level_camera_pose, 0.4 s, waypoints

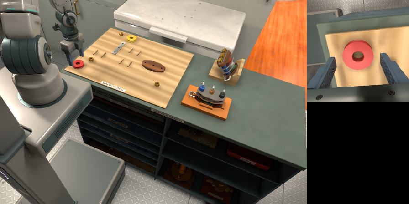R -331 732 887, 0 100 0, 41 0 91, 74. Base. Camera 1585, 6 76 65, 100 -7 0
R417683472500600500541500591074 B500500500

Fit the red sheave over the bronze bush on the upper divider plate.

R418691471501600500541500591074
